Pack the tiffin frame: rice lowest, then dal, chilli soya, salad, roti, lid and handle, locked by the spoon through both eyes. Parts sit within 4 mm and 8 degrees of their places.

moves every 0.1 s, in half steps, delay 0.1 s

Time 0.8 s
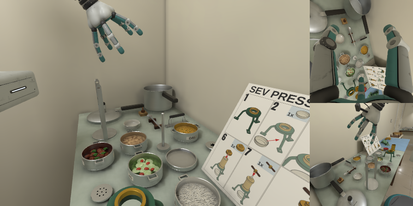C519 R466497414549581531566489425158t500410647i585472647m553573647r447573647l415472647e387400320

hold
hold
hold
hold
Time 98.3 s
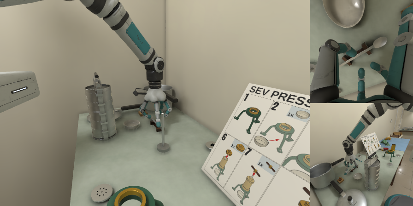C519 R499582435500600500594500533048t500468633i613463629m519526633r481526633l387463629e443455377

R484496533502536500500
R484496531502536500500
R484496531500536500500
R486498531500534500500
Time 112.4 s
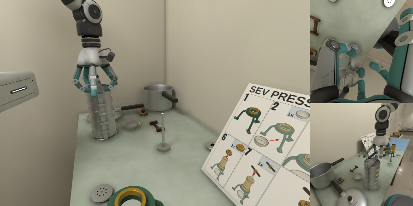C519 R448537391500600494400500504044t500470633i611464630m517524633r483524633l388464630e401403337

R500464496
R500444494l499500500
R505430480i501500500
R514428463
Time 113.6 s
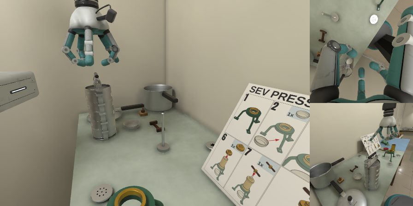C519 R456512370500600494400500504043t500470633i613463629m517524633r483524633l387464629e386400319

hold
hold
hold
hold
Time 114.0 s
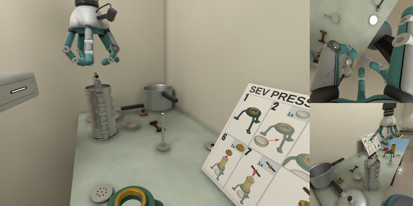C519 R456512370500600494400500504043t500470633i613463629m517524633r483524633l387464629e386400319

hold
hold
hold
hold
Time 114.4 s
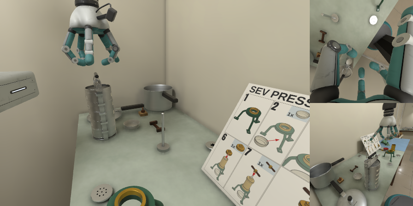C519 R456512370500600494400500504043t500470633i613463629m517524633r483524633l387464629e386400319

done
